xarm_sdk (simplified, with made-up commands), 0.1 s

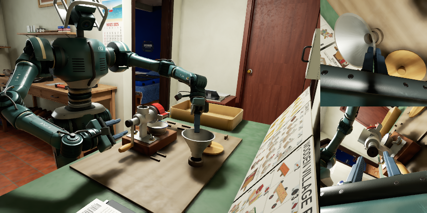R 504 -76 147, -18 98 0, 69 12 -71, 44. L 687 167 130, 33 -38 -87, -57 65 -50, 5. Base. Camera 1163 -509 450, -69 67 -27, 69 72 3
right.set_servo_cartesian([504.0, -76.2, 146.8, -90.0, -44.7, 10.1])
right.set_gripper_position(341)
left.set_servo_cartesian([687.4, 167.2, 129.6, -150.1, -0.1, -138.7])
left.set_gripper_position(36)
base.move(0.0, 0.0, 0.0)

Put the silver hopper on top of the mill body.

right.set_servo_cartesian([503.6, -76.2, 147.1, -90.0, -44.8, 10.1])
left.set_servo_cartesian([674.1, 164.4, 158.6, -149.5, 0.0, -140.4])
left.set_gripper_position(2)
base.move(0.0, -0.1, 0.0)
